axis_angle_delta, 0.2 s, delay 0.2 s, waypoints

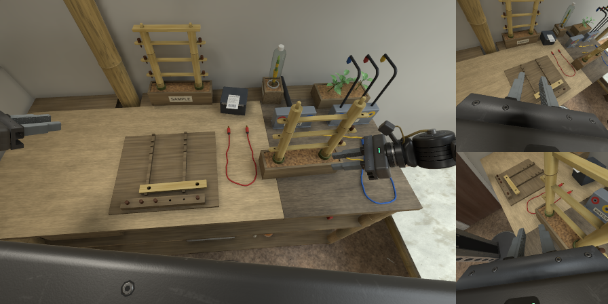R 464 -280 250, 16 77 -62, 98 -21 -1, 28. L 423 454 396, 69 -38 -62, -48 -88 0, 31. Base. Head 5 57. Camera 119 6 795, 54 4 -84, 8 -100 0

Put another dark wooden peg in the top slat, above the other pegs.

right position: -4.9 13.3 -4.8; rotation: -0.06 0.01 1.00 10.5
left position: 0.0 0.1 0.0
base: 0.0 0.0 0.0
